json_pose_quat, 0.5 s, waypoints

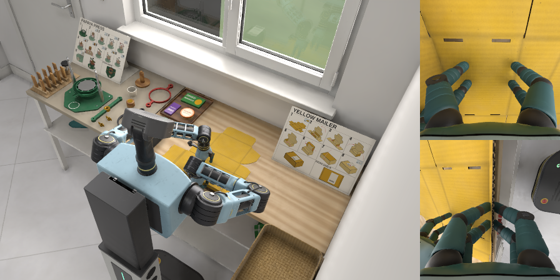R 385 -17 53, 37 1 -93, -93 -2 -37, 0, tips 19 -4 130, 19 9 130, -19 9 131, -19 -4 131. L 496 55 24, 1 0 -100, 100 1 1, 69, tips 19 42 131, 19 -43 132, -19 -43 131, -19 43 131. Base. Camera -531 -607 1492, 59 36 -72, 55 -84 3
{"right": {"position": [0.385, -0.017, 0.053], "rotation": [0.137, -0.700, 0.688, -0.132], "gripper": 0.000, "thumb": [0.019, -0.004, 0.130], "index": [0.019, 0.009, 0.130], "middle": [-0.019, 0.009, 0.131], "ring": [-0.019, -0.004, 0.131]}, "left": {"position": [0.496, 0.055, 0.024], "rotation": [0.002, 0.703, 0.711, 0.003], "gripper": 0.069, "thumb": [0.019, 0.042, 0.131], "index": [0.019, -0.043, 0.132], "middle": [-0.019, -0.043, 0.131], "ring": [-0.019, 0.043, 0.131]}, "base": [0.000, 0.000, 0.000]}

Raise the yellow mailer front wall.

{"right": {"position": [0.335, -0.025, 0.052], "rotation": [0.136, -0.702, 0.687, -0.131], "thumb": [0.019, 0.013, 0.120], "index": [0.019, -0.018, 0.113], "middle": [-0.019, -0.021, 0.111], "ring": [-0.019, 0.025, 0.111]}, "left": {"position": [0.414, 0.049, 0.021], "rotation": [-0.002, 0.702, 0.712, 0.001], "gripper": 0.070, "thumb": [0.019, 0.043, 0.131], "middle": [-0.019, -0.043, 0.132]}, "base": [-0.001, 0.001, 0.000]}
